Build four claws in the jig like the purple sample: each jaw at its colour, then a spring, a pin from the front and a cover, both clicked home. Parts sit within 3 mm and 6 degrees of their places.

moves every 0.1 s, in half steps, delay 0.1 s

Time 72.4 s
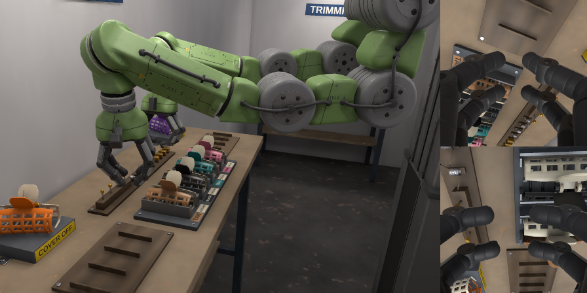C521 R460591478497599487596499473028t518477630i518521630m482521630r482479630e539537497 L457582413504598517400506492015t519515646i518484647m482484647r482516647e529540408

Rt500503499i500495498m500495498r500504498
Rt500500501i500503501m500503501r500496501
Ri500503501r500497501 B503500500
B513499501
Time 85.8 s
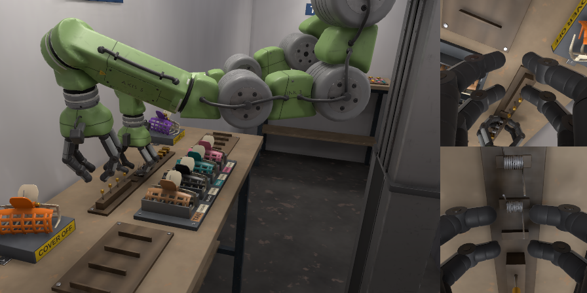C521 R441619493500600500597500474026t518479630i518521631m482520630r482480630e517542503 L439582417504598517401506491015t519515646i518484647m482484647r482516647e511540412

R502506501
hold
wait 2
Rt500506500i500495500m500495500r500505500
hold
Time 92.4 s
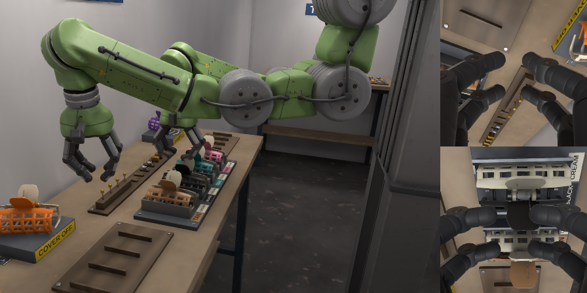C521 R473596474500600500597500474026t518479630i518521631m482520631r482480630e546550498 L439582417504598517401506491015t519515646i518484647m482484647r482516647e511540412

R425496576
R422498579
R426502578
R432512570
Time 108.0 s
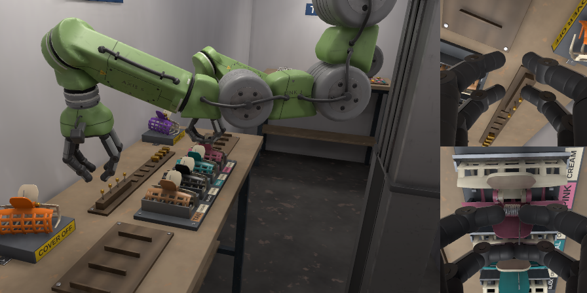C521 R491602518500600500597500474010t518486631i518512631m482506628r482494628e566557513 L439582417504598517401506491015t519515646i518484647m482484647r482516647e511540412

R503512505
R503512505
R503510505
R503506503
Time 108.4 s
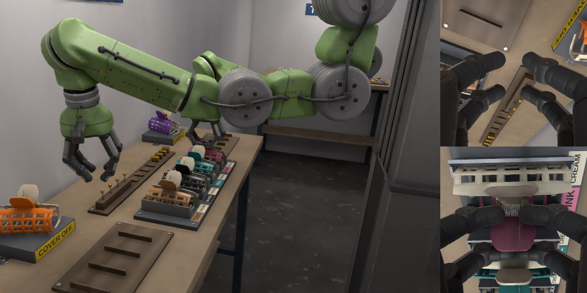C521 R491606519500600500597500474010t518486631i518512631m482506628r482494628e567558513 L439582417504598517401506491015t519515646i518484647m482484647r482516647e511540412

Rt500508495i500490495
hold
hold
Rt500504498i500495498m500498499r500502499
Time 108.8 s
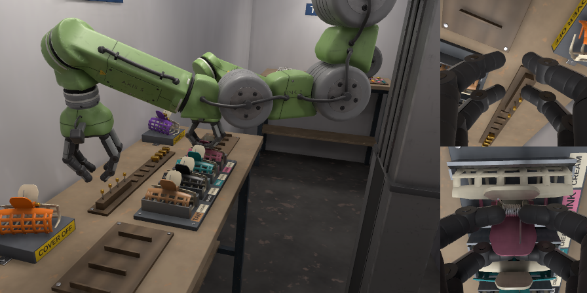C521 R491606519500600500597500474010t518486631i518512631m482506628r482494628e567559513 L439582417504598517401506491015t519515646i518484647m482484647r482516647e511540412

Rt500499500i500499500m500499500r500501500
Ri500501500m500501500r500499500
Rt500498500i500502500m500502500r500498500
Rt500496500i500504499m500506500r500494500
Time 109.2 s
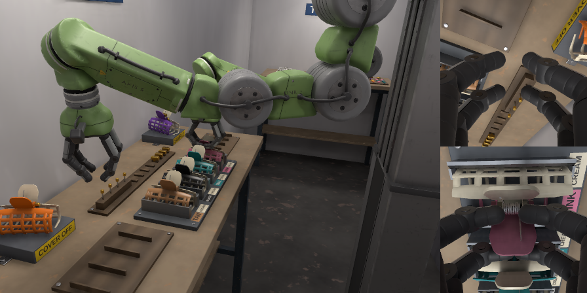C521 R491606519500600500597500474011t518485631i518512632m482507628r482493628e567559513 L439582417504598517401506491015t519515646i518484647m482484647r482516647e511540412

Rt500492499i500509499m500512501r500488501
Rt500495500i500507500m500512502r500489502
Rt500497500i500505500r500492502
Rr500496501
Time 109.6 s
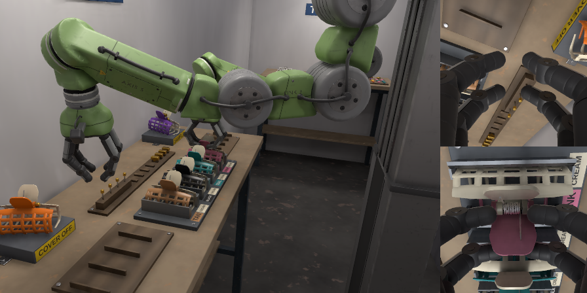C521 R491606519500600500597500474025t518479631i518520631m482518630r482482630e567559513 L439582417504598517401506491015t519515646i518484647m482484647r482516647e511540412

hold
hold
Rt500501500
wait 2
R501486496 L506500523490508503500
R500470492e496496499 L509500547481514507500e515496533
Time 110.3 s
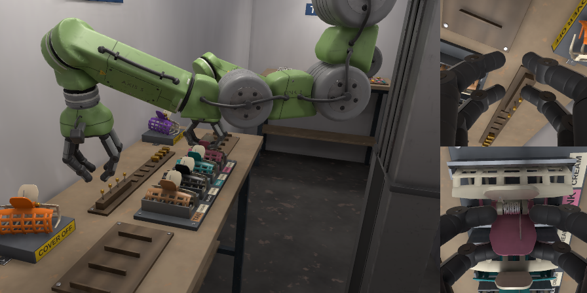C521 R491606519500600500597500474026t518479631i518521631m482520630r482480630e567559513 L439582417504599517401505491015t519515646i518484647m482484647r482516647e511540412

R501454496 L508500562473518509500
R502444501 L510502568470520510500
R500440508 L511502572470522510500
R496440518 L511502572472522510500
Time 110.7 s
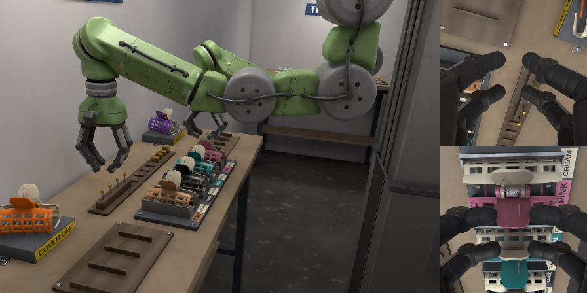C521 R491596518500600500597500474026t518479631i518521631m482520630r482480630e565556513 L441583430498600496400498505015t519515646i518484647m482484647r482516647e515541421

R485454543 L508504570472522510500
R476470573 L508504568470522510500
R469480593 L508504570470522510500
R469486601 L510504570472522510500
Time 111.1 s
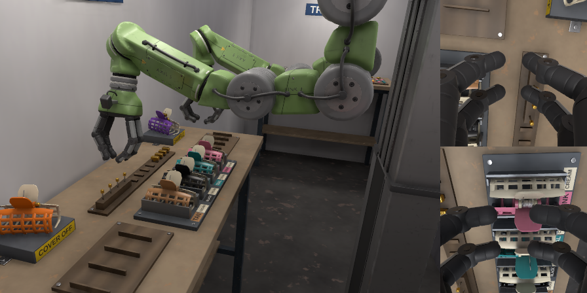C521 R487587529500600500597500474026t518479631i518521631m482520630r482480630e560549515 L442584445489596475403494522015t519515646i518484647m482484647r482516647e518542430

R476488604 L512504569472522510500
R485486606 L512504567472522510500
R497486604 L510504568472522510500
R506486606 L511506565470522510500
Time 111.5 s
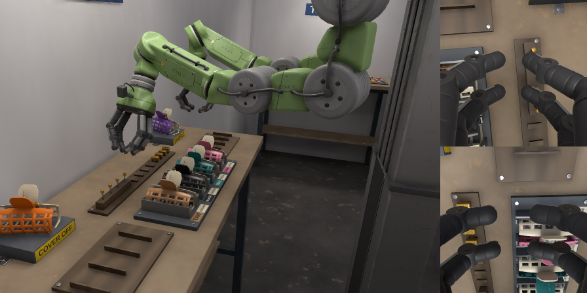C521 R482585552500600499597500474026t518479631i518521631m482520630r482480630e551544523 L443585459477588458408494539015t519515646i518484647m482484647r482516647e520542440

R514488606 L510508561470522510500
R520486604 L508514560472520510500
R525488603 L504524555477518508500
R525488601 L502534547483514507500
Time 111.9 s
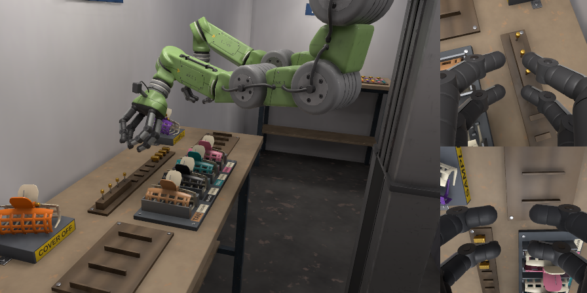C521 R485582575500600499597500474026t518479631i518521631m482520630r482480630e547540533 L445587473463575444416498554015t519515646i518484647m482484647r482516647e521542450

R523488593e492466548 L500544539e497508521
R520488584e491464544 L497552534498502501500e484504533
R517490562 L495558528e480500532
R511492543 L494560522
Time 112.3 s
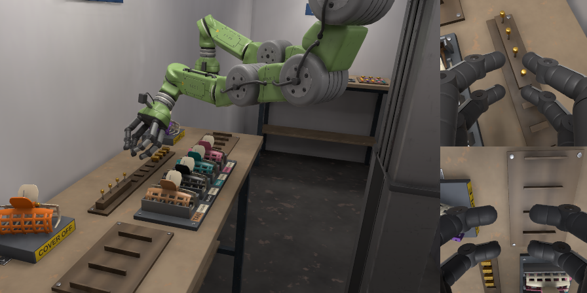C521 R490580595500600499597500474026t518479631i518521631m482520630r482480630e546534543 L444597482459570441418501558015t519515646i518484647m482484647r482516647e519543458

R506494521 L494552518
L497542513
L499524504
hold
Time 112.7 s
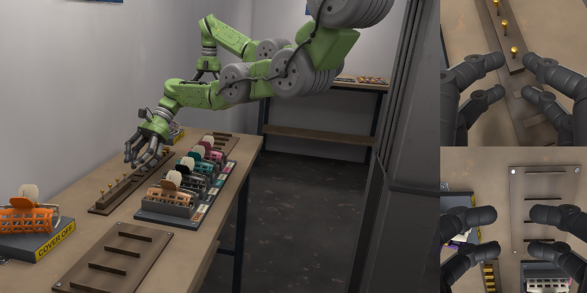C521 R490580600500600500597500474026t518479631i518521631m482520630r482480630e545533547 L443608486460570441418501557015t519515646i518484647m482484647r482516647e516543464

hold
L503498497
hold
hold
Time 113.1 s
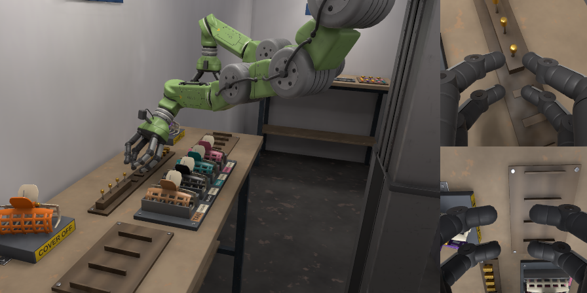C521 R490580599500600500597500474026t518479631i518521631m482520630r482480630e545533547 L443608486459571442418500558015t519515646i518484647m482484647r482516647e516543464

R501496496 L501498496
R500496494
L501498496
R501498496 L501498496
hold
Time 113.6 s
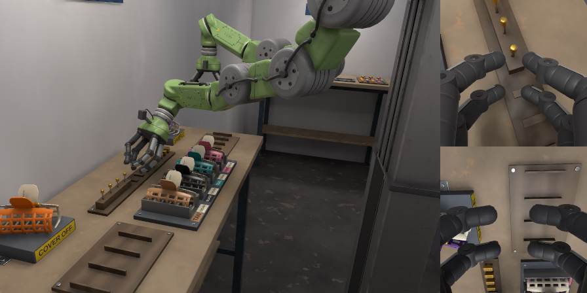C521 R490580599500600500597500474026t518479631i518521631m482520630r482480630e545533546 L442609486459571442418500558015t519515646i518484647m482484647r482516647e516543464

hold
Lt500503501i500498500m500495500r500505500
Lt500503500m500494500r500506500
Lm500494500r500506500
Lm500493500r500506500
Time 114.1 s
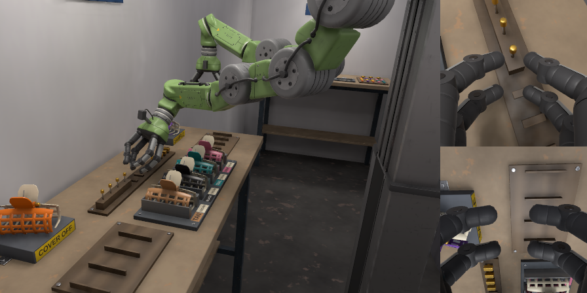C521 R490580599500600500597500474026t518479631i518521631m482520630r482480630e545533546 L442609485459571442418500558018t519517647i518483647m482481647r482519647e516543464

Lm500493500r500507500
Lm500493500r500507500
Lm500493500r500507500
Lm500492500r500507500
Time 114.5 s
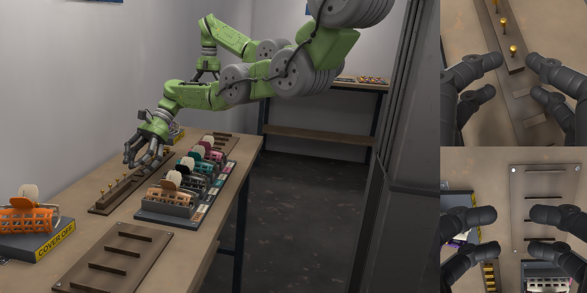C521 R490580599500600500597500474026t518479631i518521631m482520630r482480630e545533546 L442609485459571442418500558019t519518646i518483647m482473647r482527647e516543464

Lm500492500r500507500
Lm500492500r500507500
Lm500493500r500507500
Lm500495500r500507500
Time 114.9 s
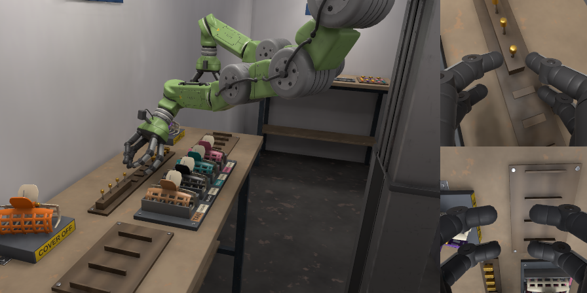C521 R490580599500600500597500474026t518479631i518521631m482520630r482480630e545533546 L442609485459571442418500558019t519518646i518482647m482464647r482534647e516543464

L501500496
L497508488
L493516481
L492520479
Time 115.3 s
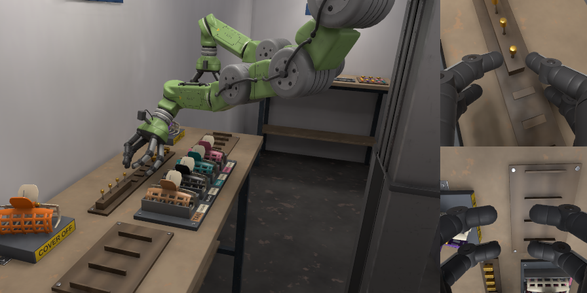C521 R490580599500600500597500474026t518479631i518521631m482520630r482480630e545533546 L442609485459571442418500558019t519518646i518482647m482460647r482541647e515544464

L493516481
L494514485
L494510487
hold
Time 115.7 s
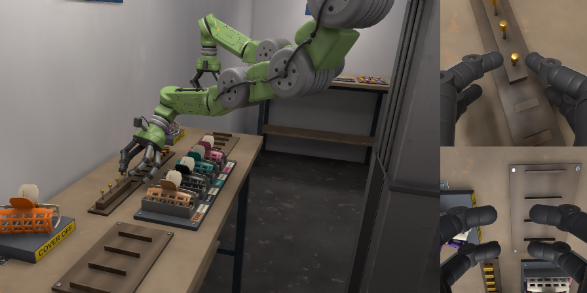C521 R490580599500600500597500474026t518479631i518521631m482520630r482480630e545533546 L440613481459571442418500558019t519518646i518482647m482460647r482541647e514545462

hold
hold
Lt500492501i500508500
L501500496
Lt500493500
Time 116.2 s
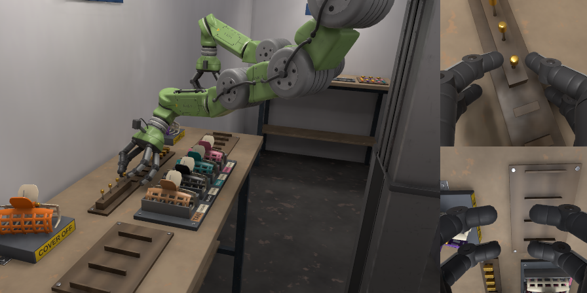C521 R490580599500600500597500474026t518479631i518521631m482520630r482480630e545533546 L439614481459571442418500558017t519516647i518484647m482460647r482541647e514546462

hold
Lt500498499i500503499
Lt499497498i500504498
L503498497t499496498i500506498
